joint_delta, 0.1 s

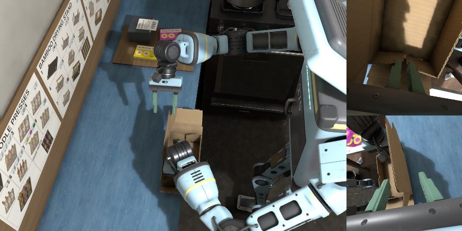R joints 68 16 -47 76 81 -87 -45, 523 -20 1055, -4 61 -79, 100 3 -3, 56. L joints 60 30 -71 91 58 -90 -31, 444 155 865, 1 1 -100, -100 -4 -1, 13. Torso joints 520. Base. Camera 372 657 2048, 10 -55 -83, -99 -16 -1

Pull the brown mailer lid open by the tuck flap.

R494479489476485519488500 L493496496487496513494501 T499 B500500500
